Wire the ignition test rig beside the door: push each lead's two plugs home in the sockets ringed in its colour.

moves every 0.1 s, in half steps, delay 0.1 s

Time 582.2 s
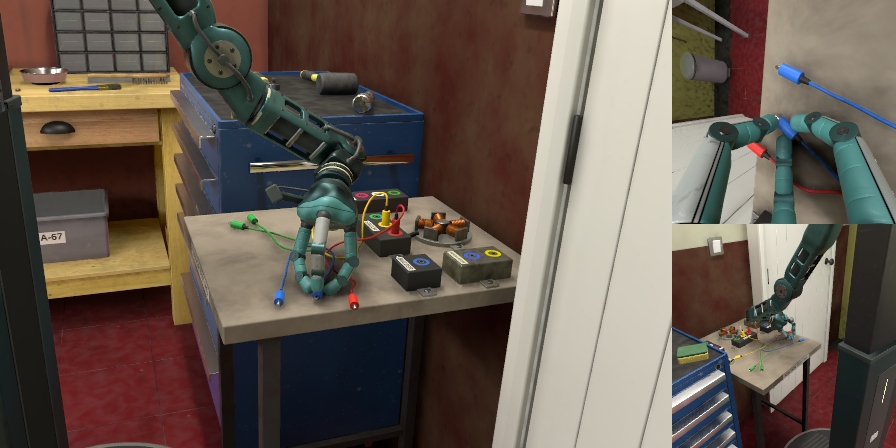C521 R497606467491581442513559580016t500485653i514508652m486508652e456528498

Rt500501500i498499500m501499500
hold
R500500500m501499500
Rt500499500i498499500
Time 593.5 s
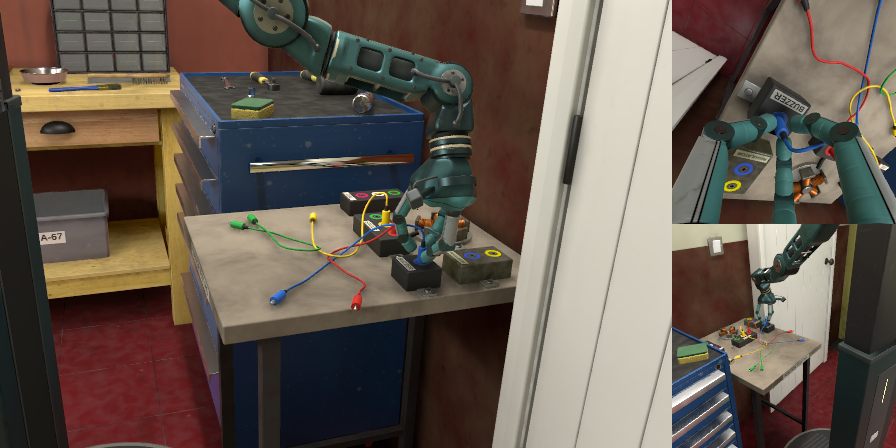C521 R536595482481596521462474589018t500482652i514508651m484509652e479510484

R493448504501496498500t500499500i502501501
R481440515505492495500i501501501m499501501
R465440525507488494500
R451446535508484492500
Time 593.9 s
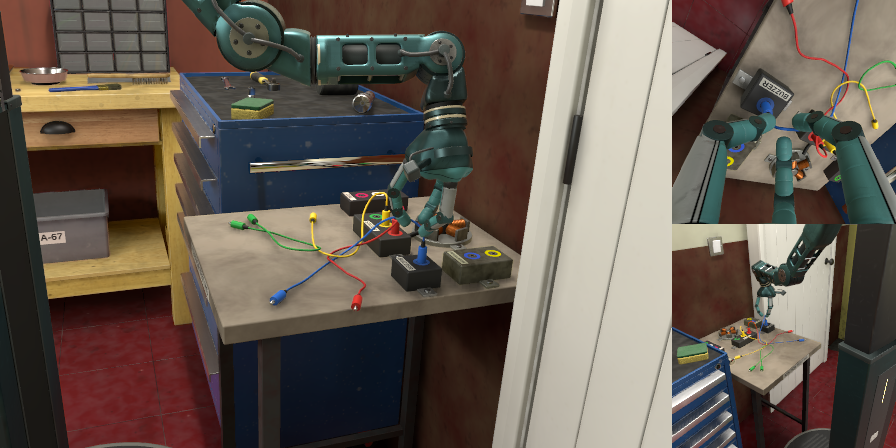C521 R533583484484596522457473586022t500481652i517510652m483510652e471519484

R436458548512480489500
R422472557513478488500
R418484560513476488500
R418492560513478488500
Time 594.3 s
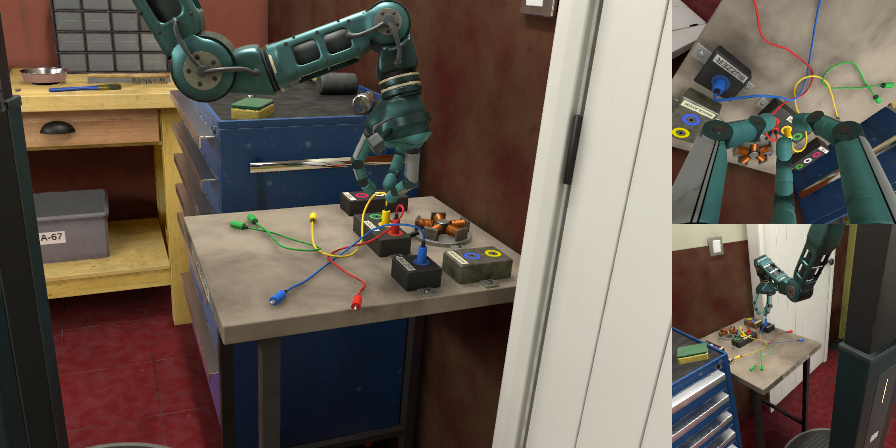C521 R519575495489595528442471576022t500481652i517510652m483510653e454530486

R418496560514478490500
R418502560516478490500
R418508560516480490500
R418514558516480490500
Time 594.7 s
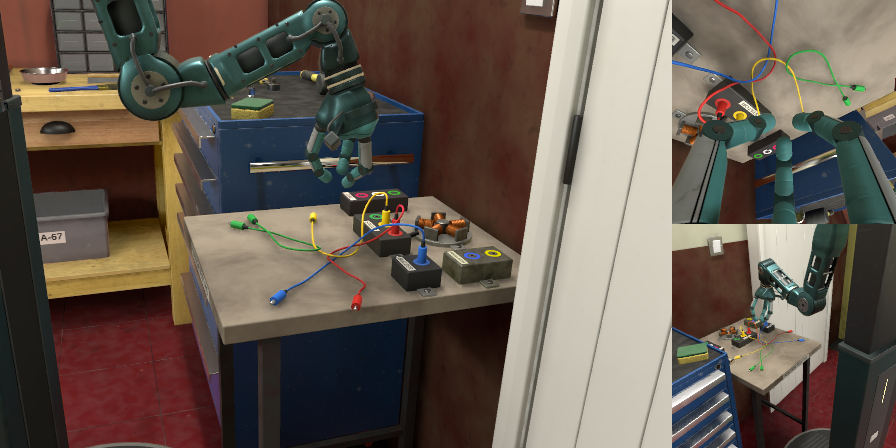C521 R501574508492593536428470562022t500481652i517510652m483510653e435537487

R420520558516480490500
R422526557516480492500
R424530557516482492500
R426534556516482492500
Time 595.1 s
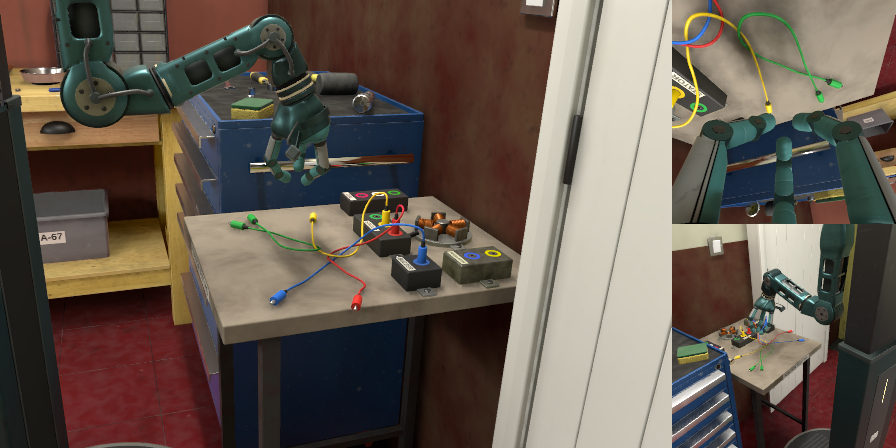C521 R483579521493589545417470547022t500481652i517510652m483510653e415540483

R427540554516482492500
R436544548517484494500
R448548538515486494500
R461546526511488495500
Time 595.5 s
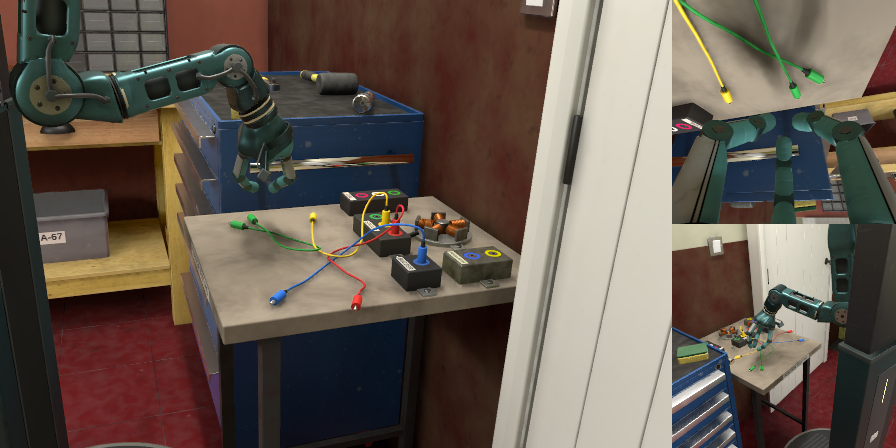C521 R470586532492584553411470534022t500481652i517510652m483510653e401538476

R475538517507492496500
R486526510506494498500
R495512505
hold
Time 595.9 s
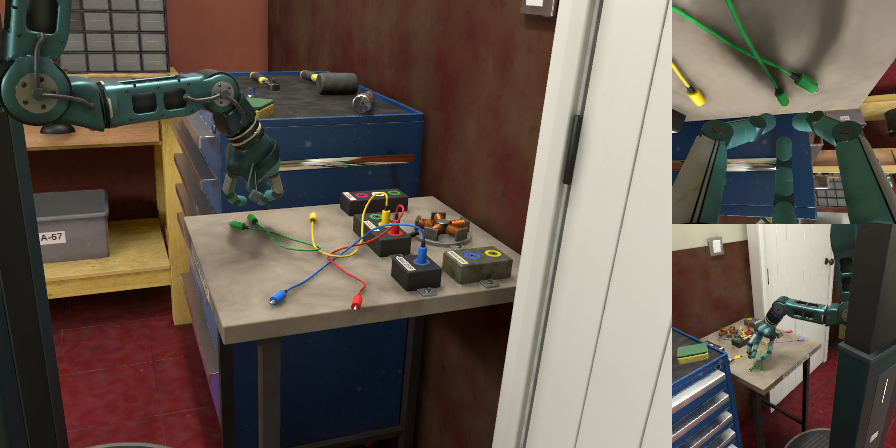C521 R463595537490581558408470525022t500481652i517510652m483510653e397537472

hold
hold
R501506502498496499500
R502514508496490499500
R502522514493484498500
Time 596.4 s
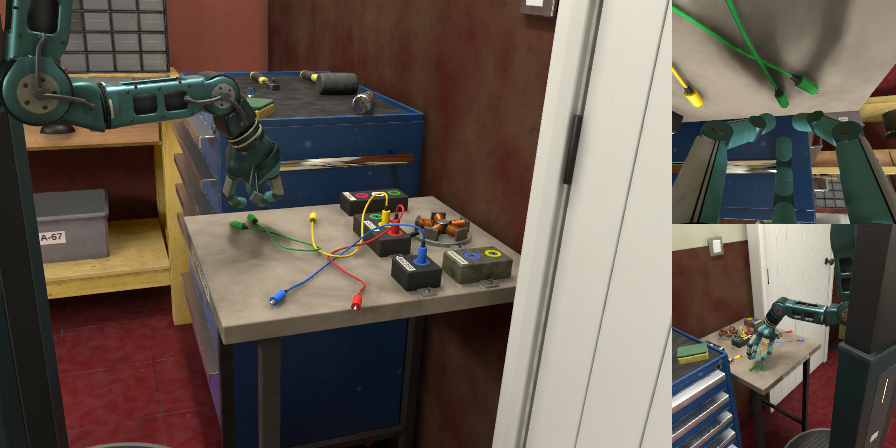C521 R463596537489582557407471523022t500481652i517510652m483510653e398538472

R502526516493480498500
R502522514493482498500
R503518510496488499500
R501518504498494501500
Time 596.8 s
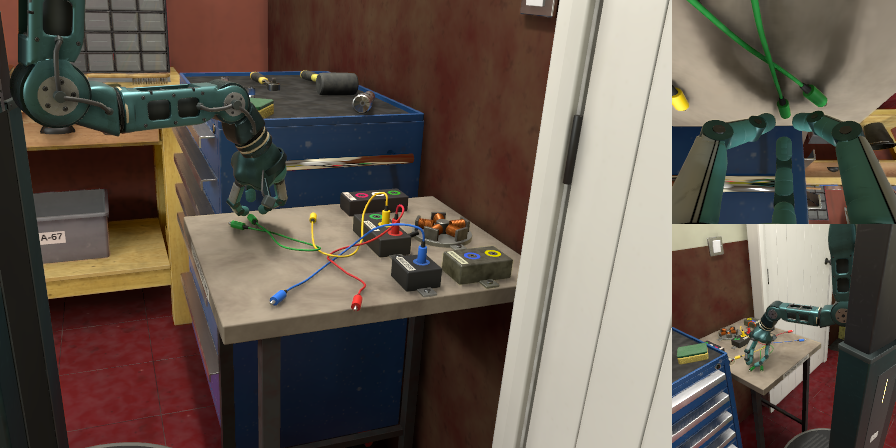C521 R464600540484584552405473513022t500481652i517510652m483510653e402539475

R500520502
R500518500
R499514498
R499510498
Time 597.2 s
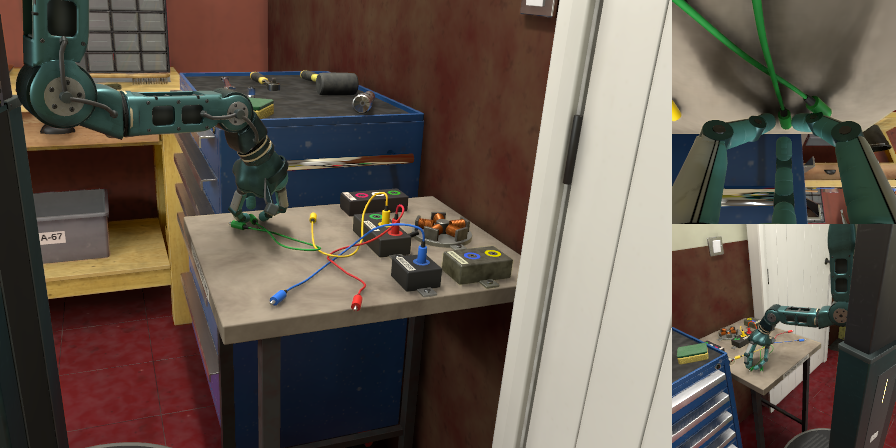C521 R464605541482584551404473511021t500481652i515509652m483510653e404539476

Ri503502501
Ri505503502
hold
R500506498500498498500i506504503
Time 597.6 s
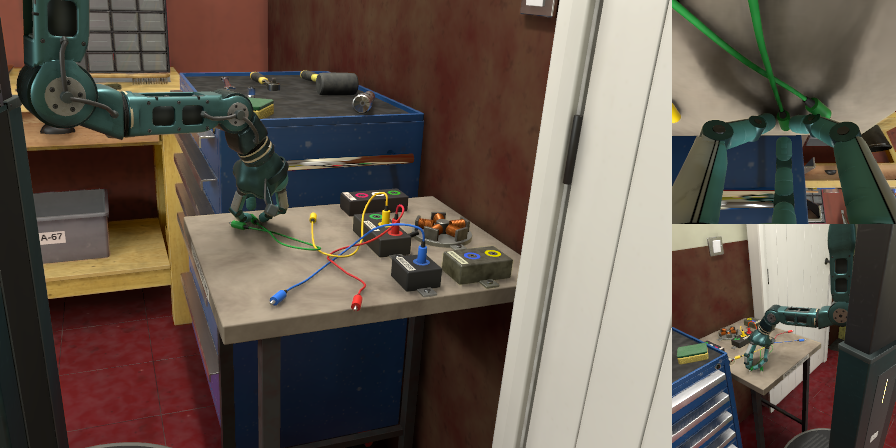C521 R464605541482585550404473511020t500481652i513508651m483510653e404539476

R502506501i507504503
R507506502i508504503
R504506501500500500500
Ri507504502
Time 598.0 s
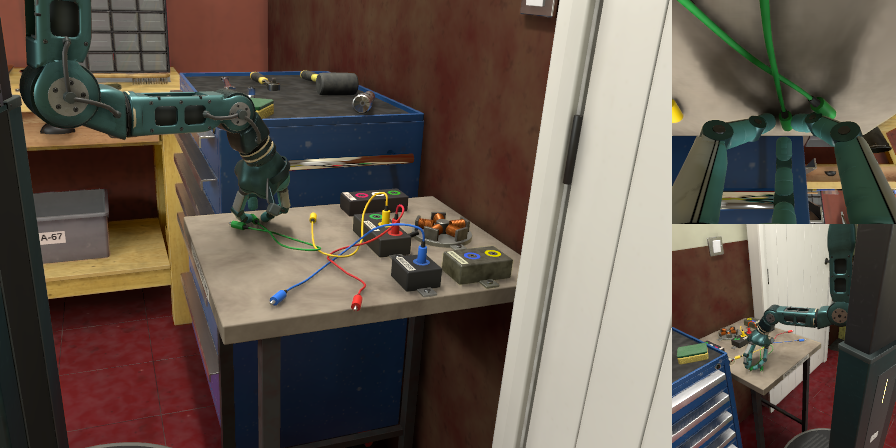C521 R465605541482585550404473511022t500481652i516509652m483510653e405539477

hold
hold
Rt500504501i497498501m504498500
Ri496498500
Rt500504500i495497500
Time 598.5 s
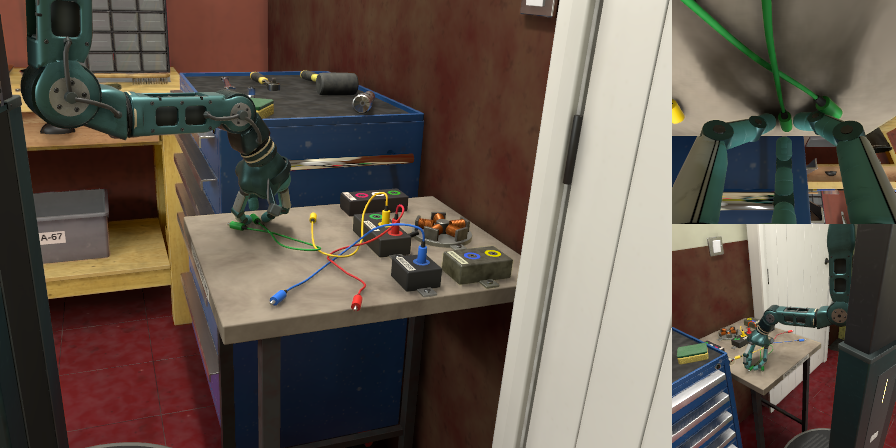C521 R465605541482585550404474511022t500481652i518510653m483510653e405539477

Rt500503499i495497498m505497498
Rt500504498i493496497m507496497
Ri494497497
Ri496498498m503498499
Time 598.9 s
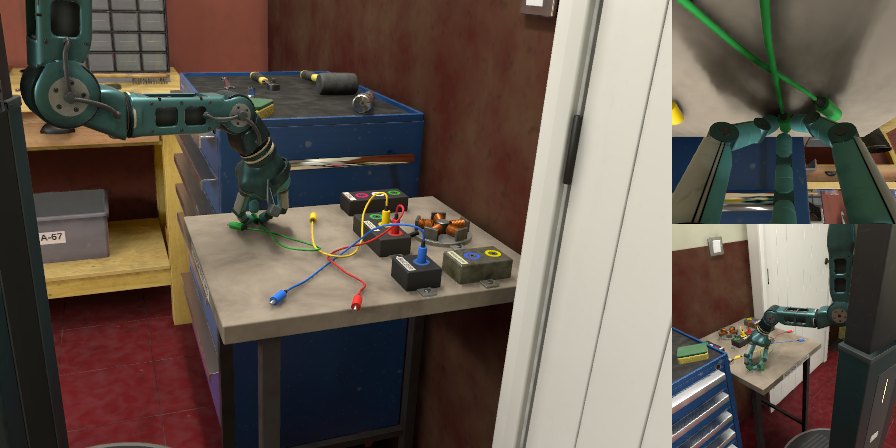C521 R465605541482585550404474511012t500485652i514508653m489506651e405539477

Rm501499500
hold
hold
R501496502
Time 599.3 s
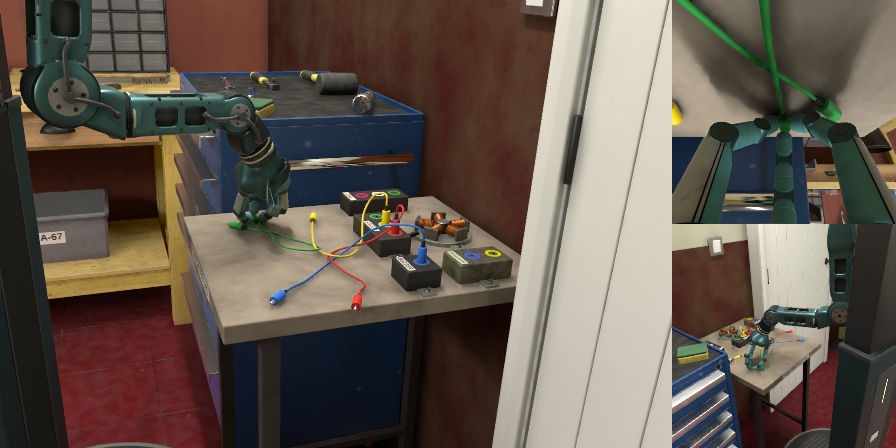C521 R465605541482585550404474511011t500486652i513508652m490506651e405539477

R502488501498498499500t500502499
R504472501495496495500i497498498m500500499
R506454498492494492500i498498499m499500500
R514442496487492489500i498498499m499500500
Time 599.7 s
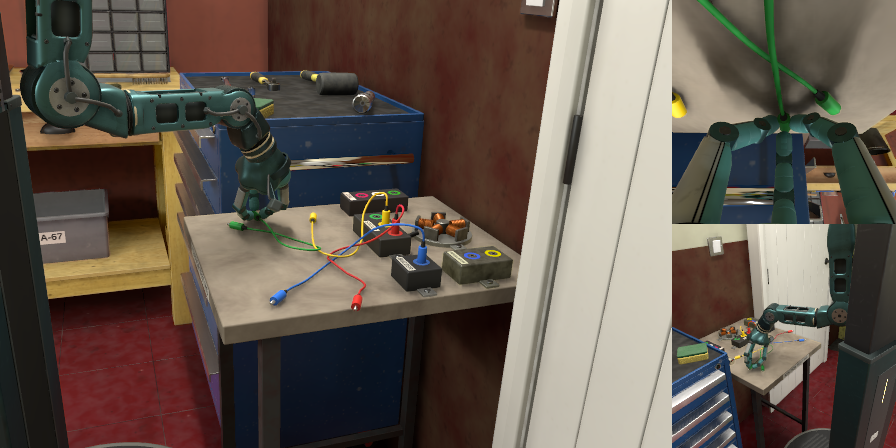C521 R465602541483586548404475510011t500485652i513508652m490506651e405539476

R523436494480488485500t500503499i497497498m502499499
R533440493477484483500i496497498
R539454492475484482500i496497498
R545464490475484482500i497497498
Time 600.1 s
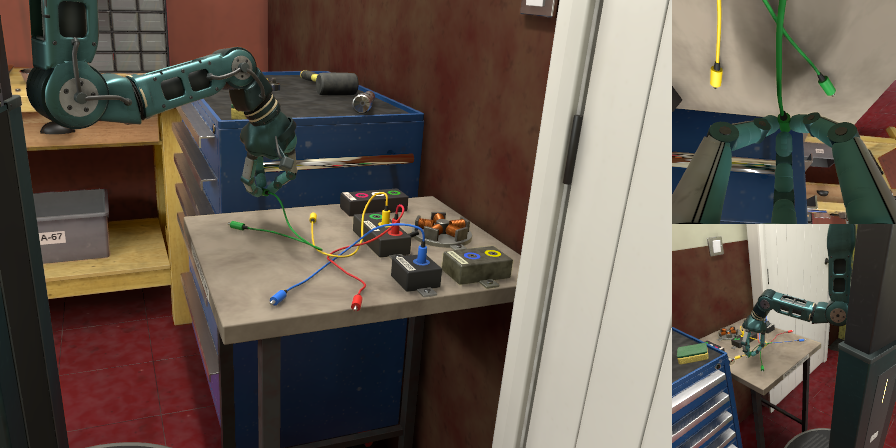C521 R469591540488592537401485505011t500485652i514508652m490506651e408539478

R546470492475484482500
R546476492475484482500
R546482494475484482500
R547490496477484481500
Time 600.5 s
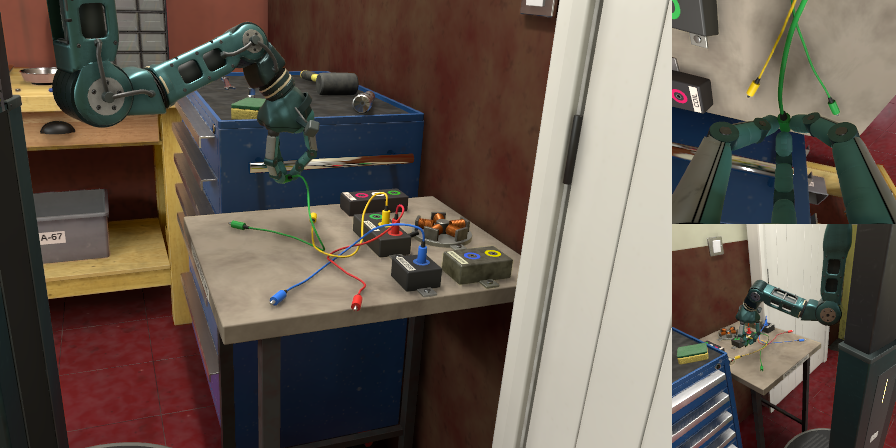C521 R479583537498598517400499495011t500485652i514508652m490506651e415540484

R547498498477484481500
R546504501474486480500i497497499
R544508503474486480500
R545514505477484481500
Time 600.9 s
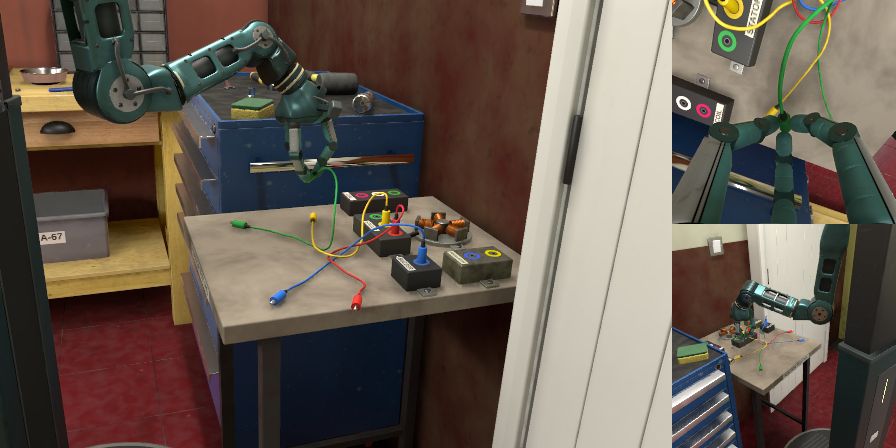C521 R491582536513599496403512480011t500485652i514508652m490506651e420540489

R543522507477484481500i497497498
R540532510476484479500i497497498
R535544509476484479500i497497498m501499499
R527554508479488483500i498497499
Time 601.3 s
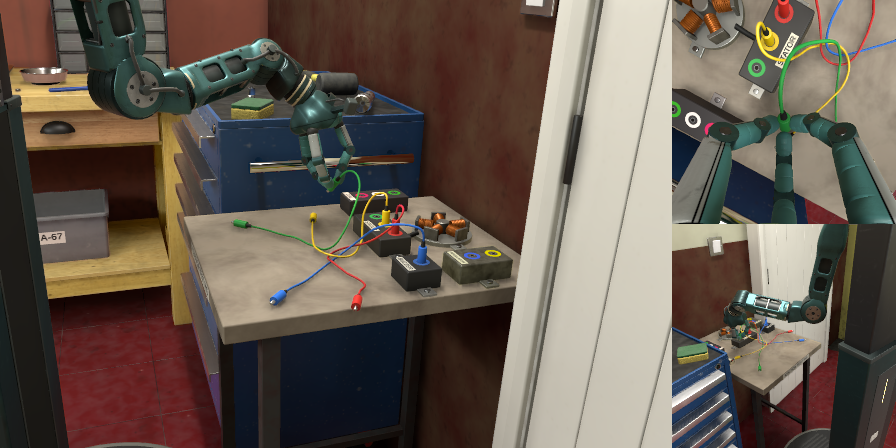C521 R501587537529594480409521466011t500485652i514508652m490506651e424539493

R516558506484492488500i498497499
R507552504490494492500i497497498m502498499
R502540501495496495500i496496498m502498499
R500524500i497497498m502498499
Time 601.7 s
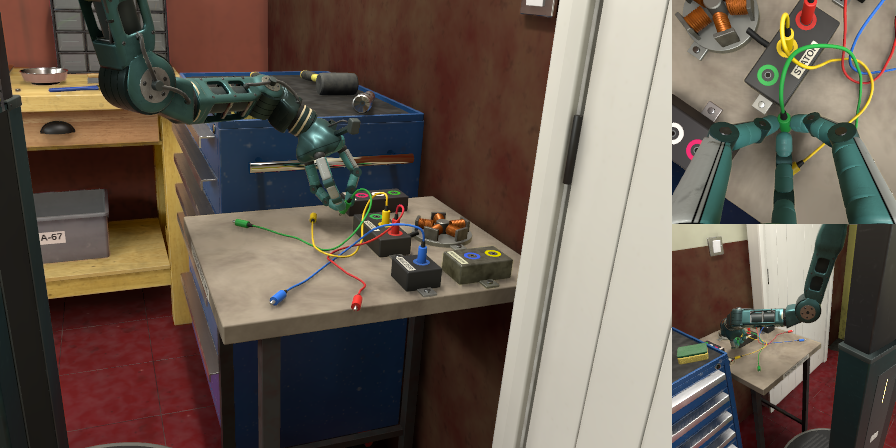C521 R505598538539587471414524456011t500485652i514508653m490506651e426538497

R500510500i497497498m501498499
R500502500i497497498m501498499
Ri497497499m501498499
Ri497497499m501498499
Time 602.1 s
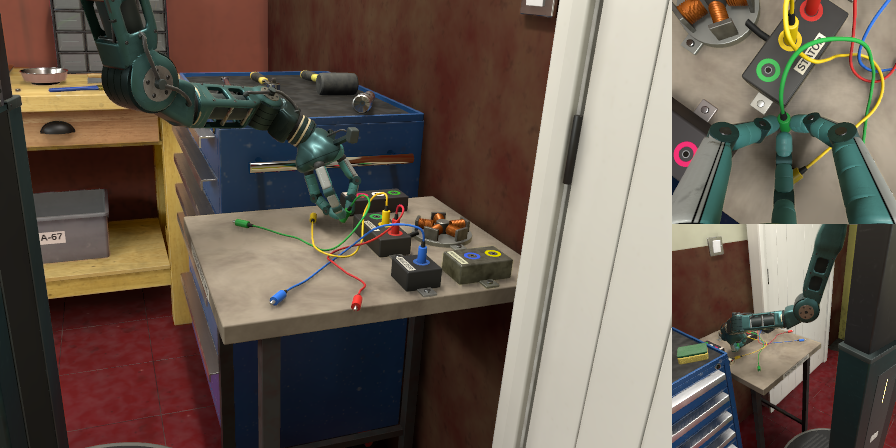C521 R506602538541587471414525455011t500485652i514508652m490506651e427538498

R501500498501498502500i498497499m501498499
R509500494503498505500t500502500i498497499m500499500
R514500490507500511500i499498499m500499500
R514500490509500512500t500501499i499498499m500499500
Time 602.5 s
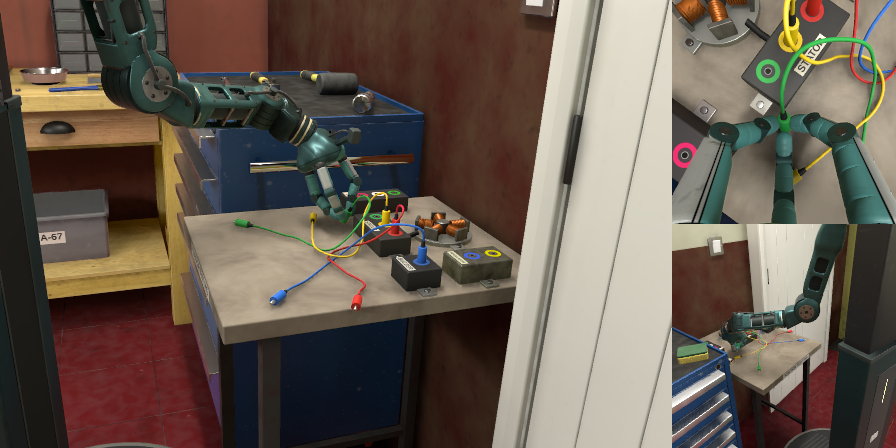C521 R506602538539588472414524455011t500485652i514508653m490506651e427538498

R514500490507500511500t500501499i499499499m500499500
R515500488506500507500i500499500
R517500487506500507500t500501500
R515502488504500507500m500500499
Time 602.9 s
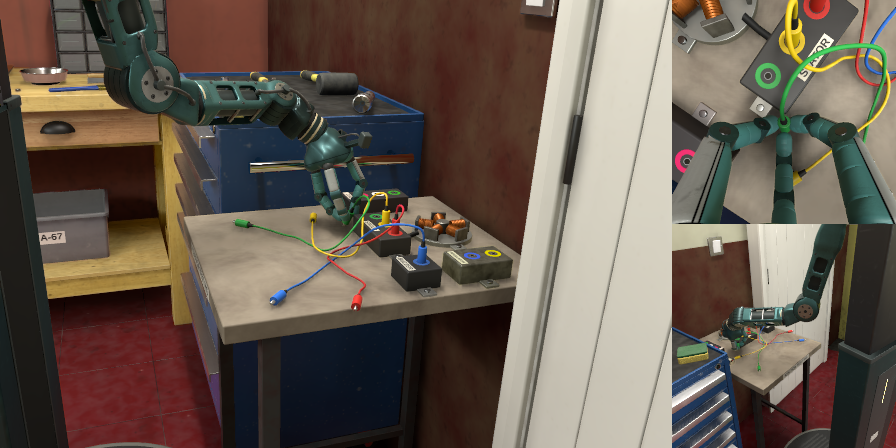C521 R508602537532592478412520456012t500485652i513508652m489506652e428538497

R508504490504502507500i500499500m499500500
Ri499499500m501499500
R499502496500500500500
hold
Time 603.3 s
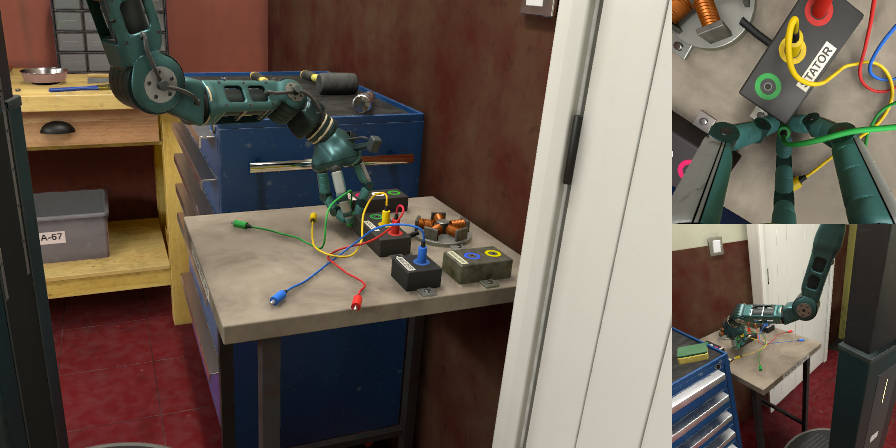C521 R510602536528594481411517457013t500485652i513508652m487508652e430537497

hold
R501500498
R499496498t500509496i490494494m511494494
R496486501t500519489i477487484m524486483
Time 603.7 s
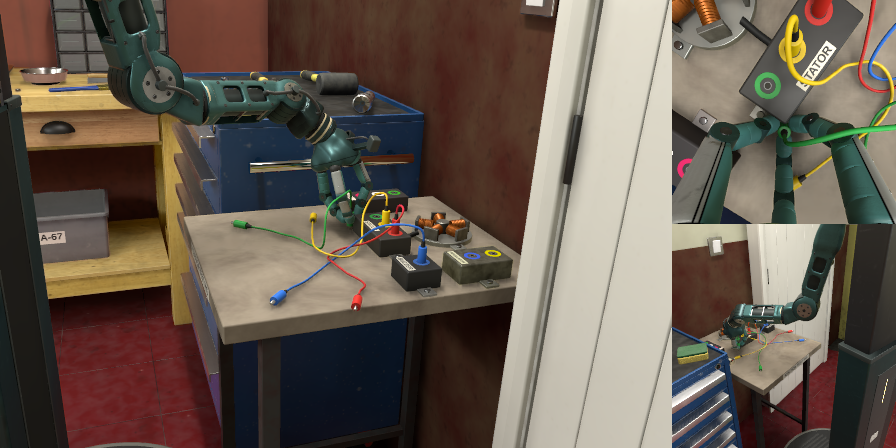C521 R510602536528594481411518457013t500485652i513507653m487507653e429537496

R495474503t500529481i466480470m536479469
R499454502501504502500t500528481m535480469
R508442500503508503500t500522486i473484479m529483477
R531452492506518507500t500521487i474485480m527484479
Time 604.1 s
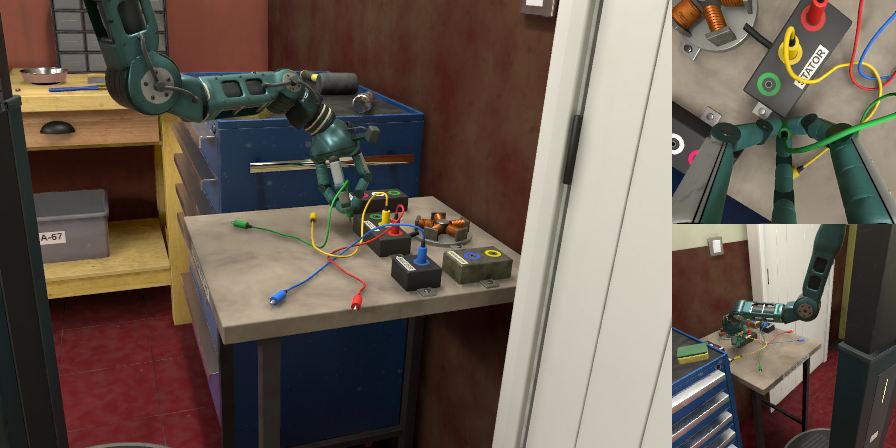C521 R509596536527594480411517458007t500488651i511506651m490506651e429538496

R549470483509526512500
R550484485509526512500
R540494488506522509500
R529500491505516505500
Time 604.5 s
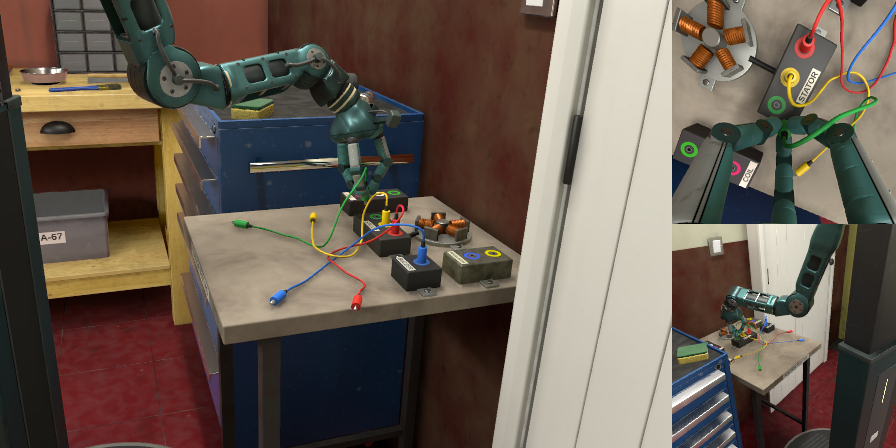C521 R517589533517597482404513474008t500488651i511506651m489506651e437535500

R517502494503510503500
R509502496
R503502497500502500500
hold
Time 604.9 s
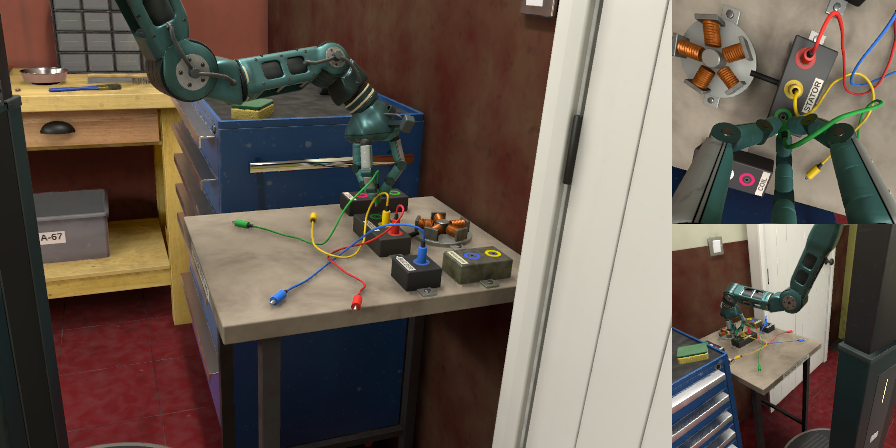C521 R522589532513598484402510483008t500488651i511506651m489506651e442533502

hold
hold
R500512502502500501500
R501526502503500503500
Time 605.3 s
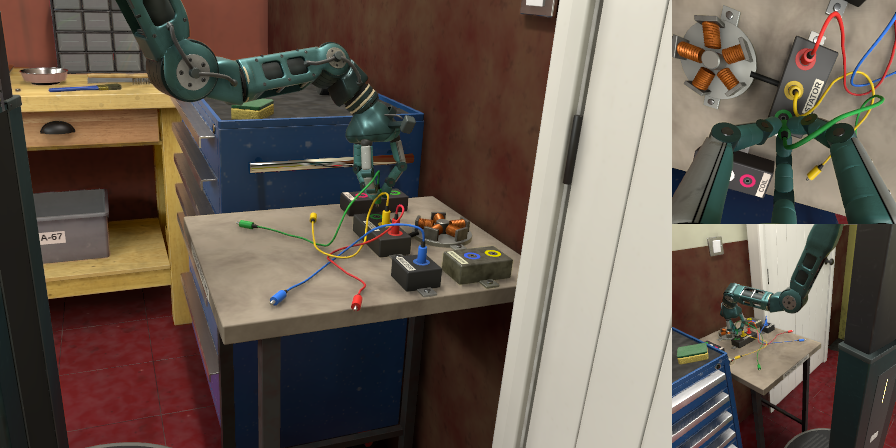C521 R522589532513598484402510483008t500488651i511506651m489506651e442533502

R502524501
R502516501
R500512500
R498510499
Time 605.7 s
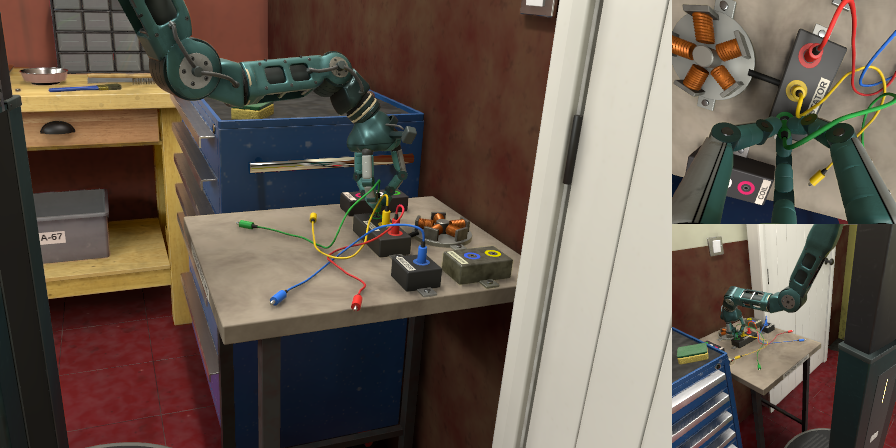C521 R522594532511598485402509483008t500488651i511506651m489506652e443533502

R498514499t500522486i472484478m529483477
R498520501t500525484i469482475m532481473
R500520500t500528481i466481470m535480468
R498522499t500529479i465480468m536479466
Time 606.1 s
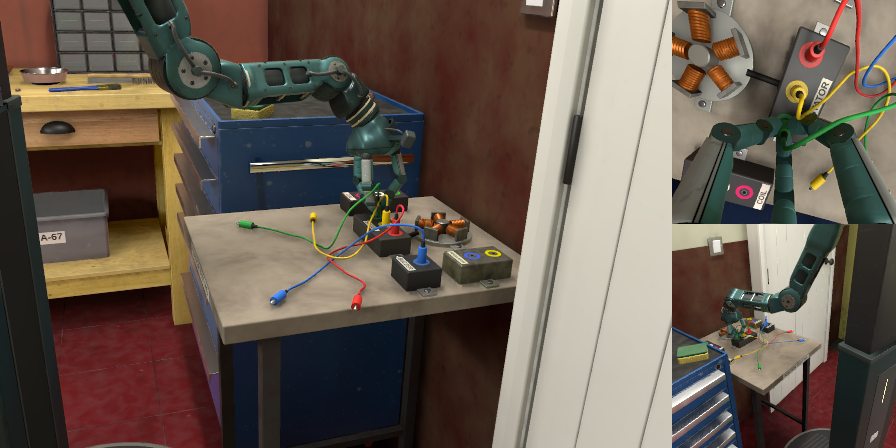C521 R522596532512598485402509483007t500488651i511506651m490506651e443533502

R498524499
R496526499t500529480
R496526499
hold
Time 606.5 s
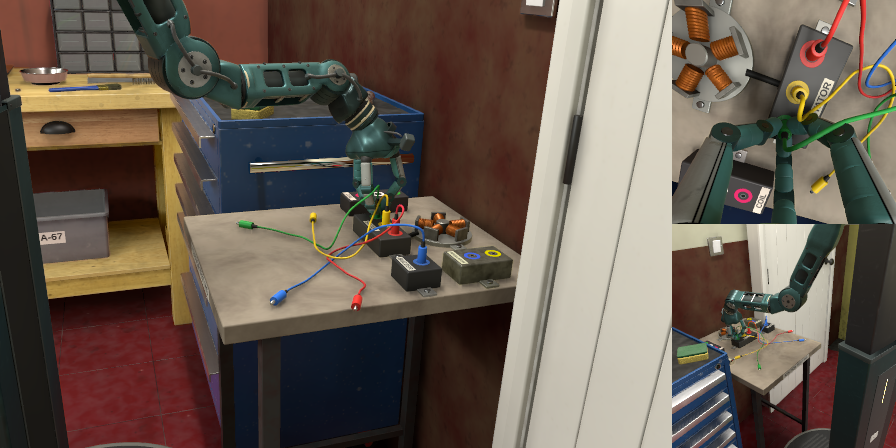C521 R522597532513598485402510483007t500489650i511506650m490506651e443532502

R498526499501500504500
hold
hold
R498512501
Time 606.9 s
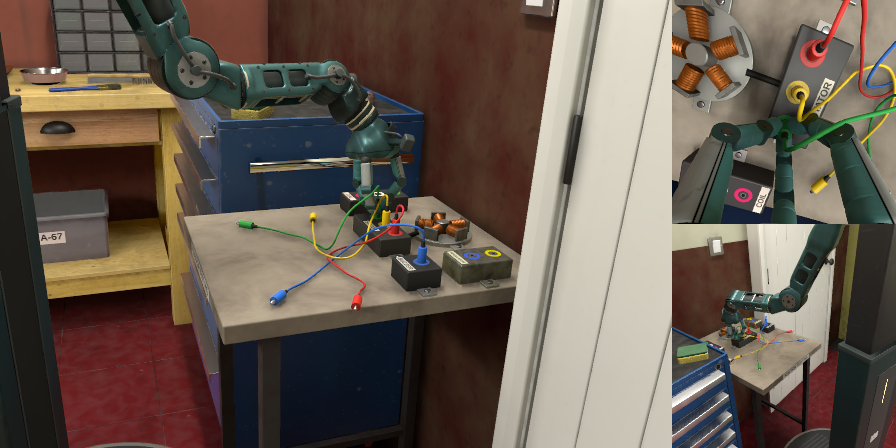C521 R522597532513598486402510483007t500489651i511506650m490506651e443533502

R501498502
R501498502
hold
hold
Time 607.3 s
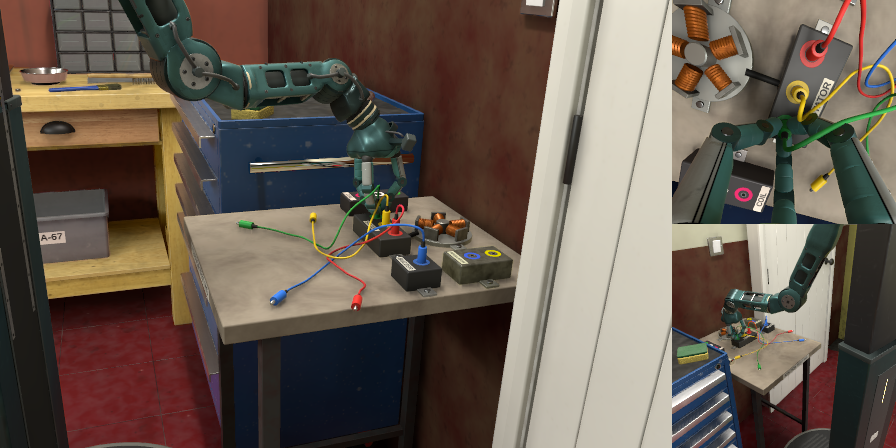C521 R522597532511598485402509483007t500489651i511506650m490506651e443533502

Rt500526483i468481473m533481472
R500498502t500513492i481489487m519489486
Rt500498499i499500499m501500498
Rt500492502i506504502m493504501
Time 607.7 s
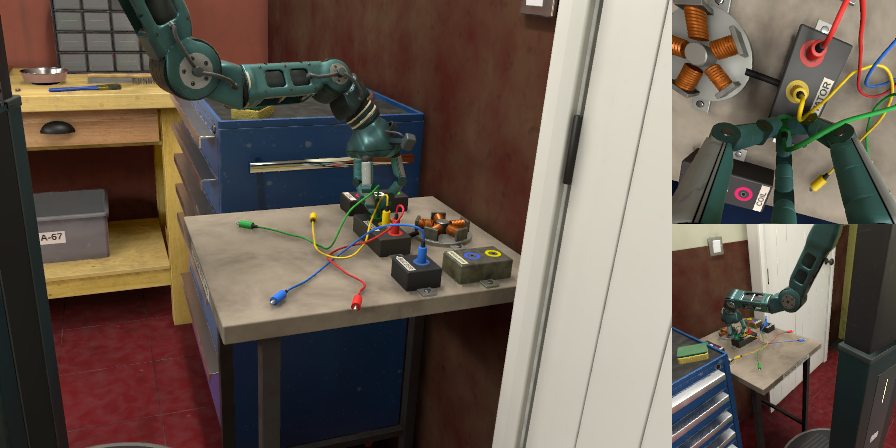C521 R522596532511598485402509483007t500488651i511506651m490506651e443533502

Rt500491502i507504502m493504501
Ri507504502m493504502
R500500498t500498501i504502501m497502501
R500498498t500501500i501500500m499500500
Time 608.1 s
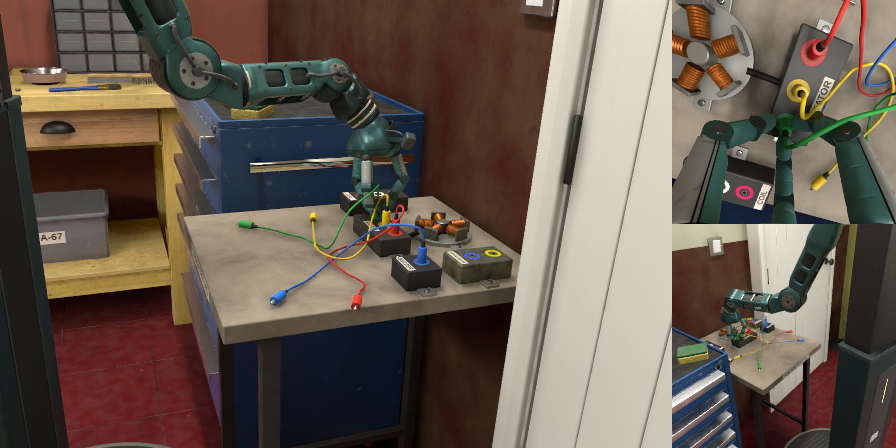C521 R522596532511598486402509483021t500481652i516509652m484509652e443533502

R500492498
R500482500i499499500
R498468500500502502500m501500500
R498450499501504504500
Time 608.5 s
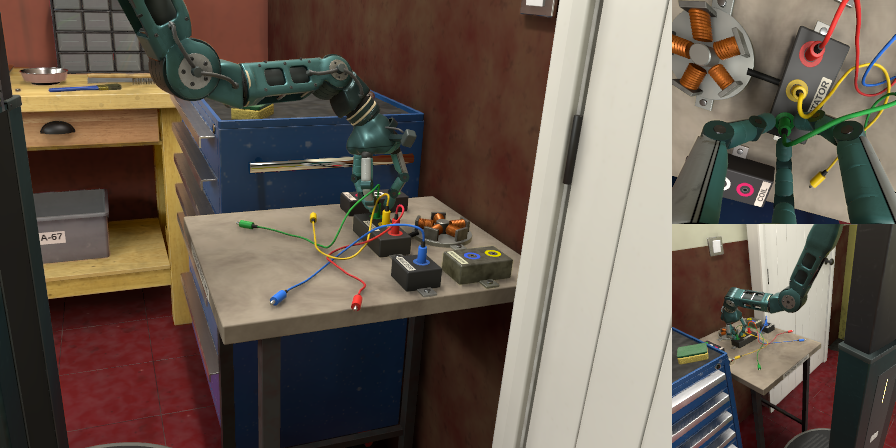C521 R522595532511598486402509483024t500480653i518510653m482510652e443533502

R491438498502508510500i499499500
R479430497504514517500
R466436496506520523500
R459454494507524525500
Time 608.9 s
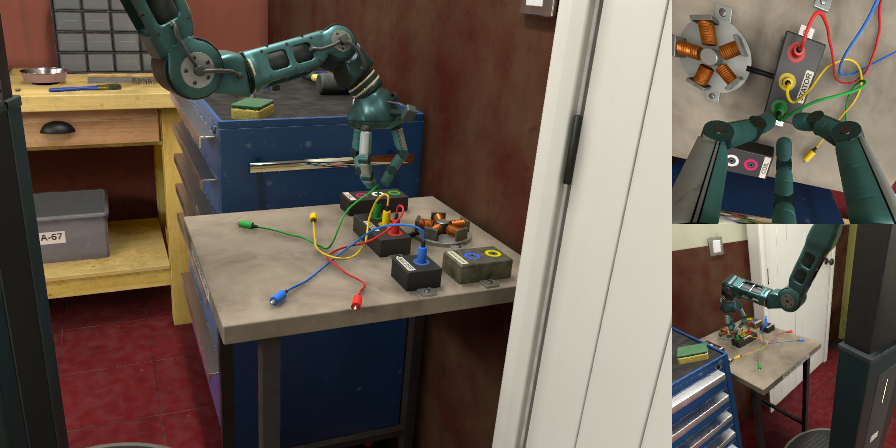C521 R520583532506599487401504488023t500480653i517510653m483510652e444532502

R453472496507526525500
R452480498507526525500
R451486500508528525500i501500500
R451490502512528522500
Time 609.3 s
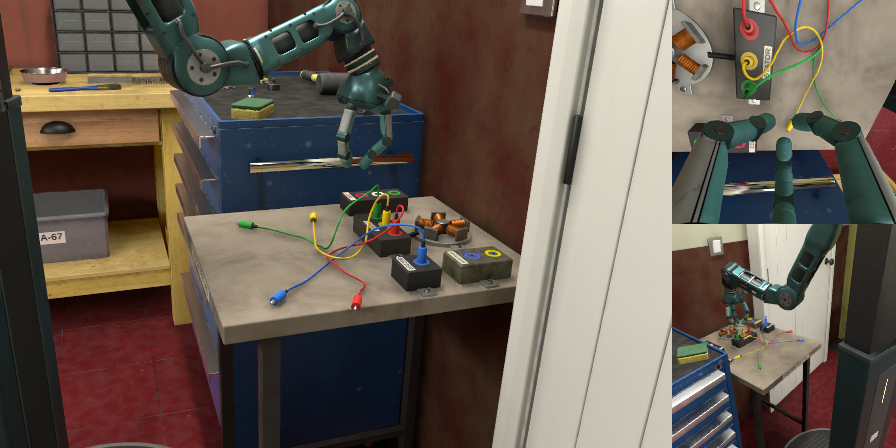C521 R509574531483598494402484508022t500480653i517510653m483510652e446531503

R452500504515528517500
R454512508518528512500
R462524512522528505500
R472536518525526500500
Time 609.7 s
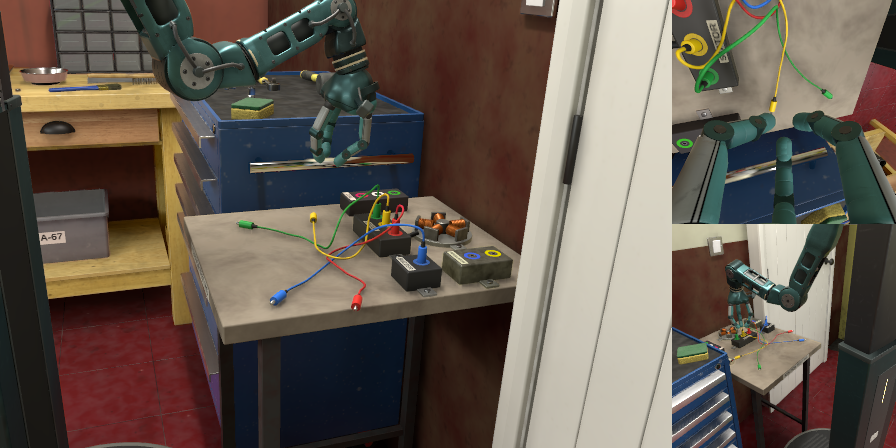C521 R498573533472595510408470526023t500480653i517510653m483510652e443533500

R480544520525522493500
R487546520528520489500
R491548521529518486500
R495550520529516484500
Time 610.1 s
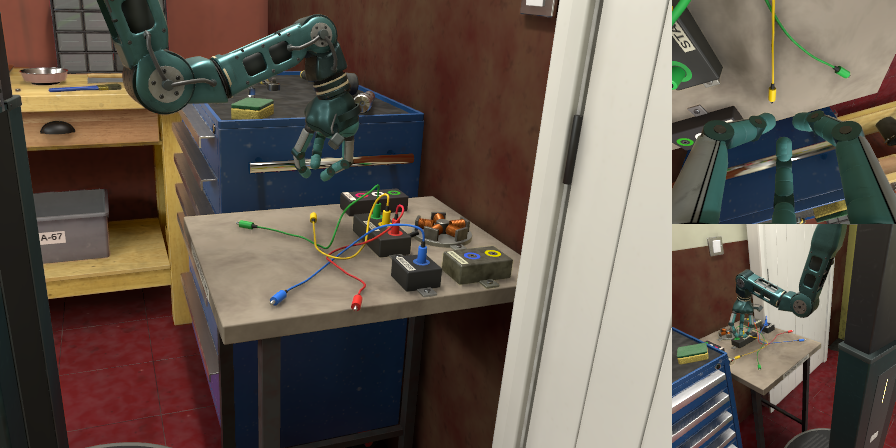C521 R493582538479592534413467536023t500480653i517510653m483510652e433537494

R496550517527514483500
R497548513523512486500
R499544511518508489500
R500538506514506490500
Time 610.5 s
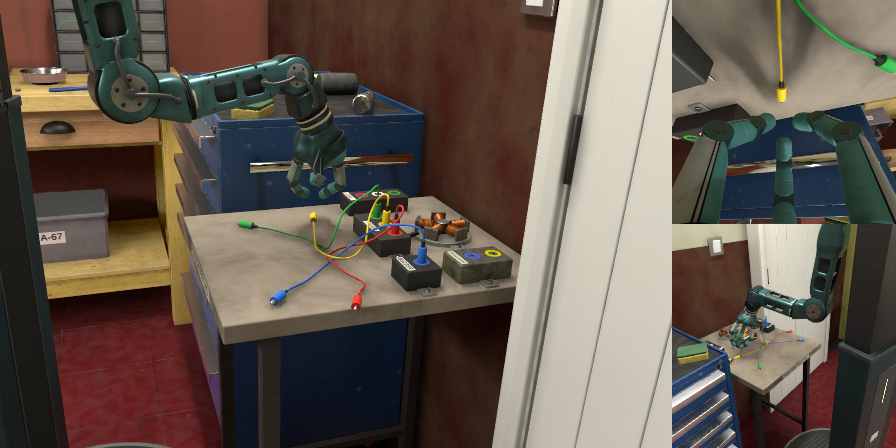C521 R493592542492586551413469539023t500480653i517510653m483510652e423539488

R499526502509504494500
R500512500503502497500
hold
hold
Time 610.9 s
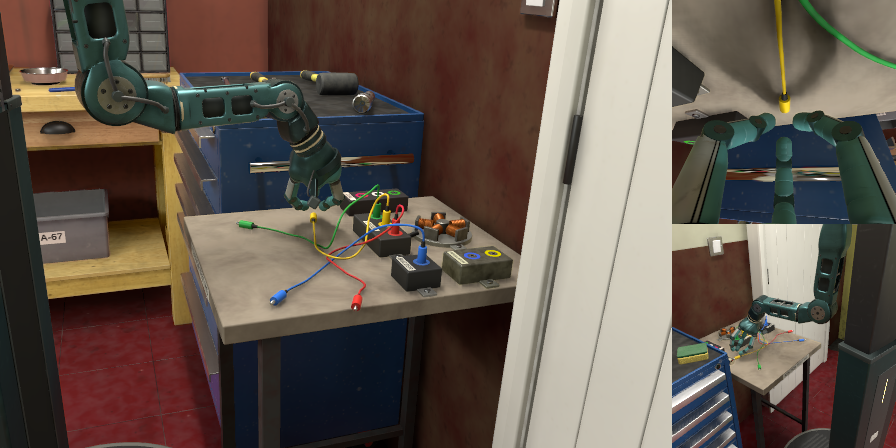C521 R493599543499581559413471539023t500480653i517510653m483510652e420540486

R499512502500498500500
R497524505500496500500
R499526504
R501522502
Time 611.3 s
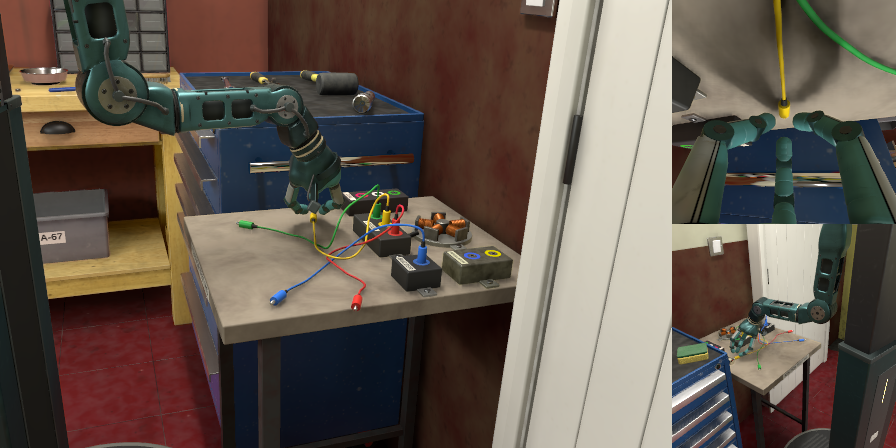C521 R492601544499581559412471538023t500480653i517510653m483510652e420540486

R500518500
R500514500
hold
hold
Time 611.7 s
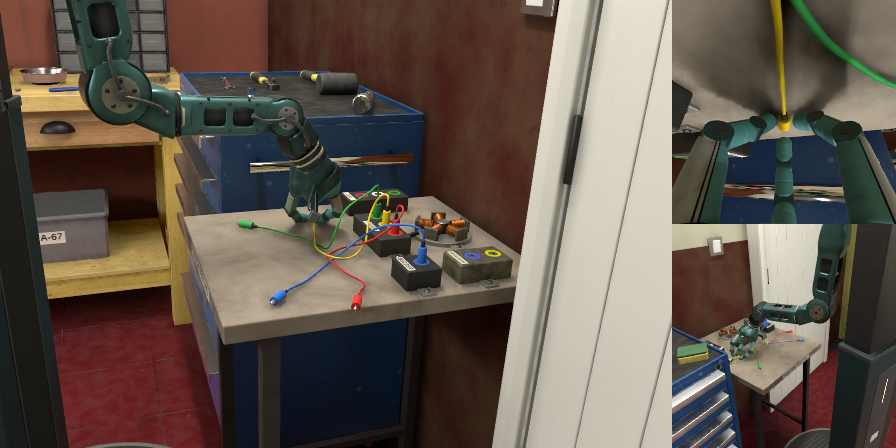C521 R493605544498581559412471538022t500482652i517510653m483510652e421540487

Rt500502500i497499500m502499500
Rt500504500i496498500m504498500
Rt500501500i497498499m502499499
Rt500504498i494497497m506497497
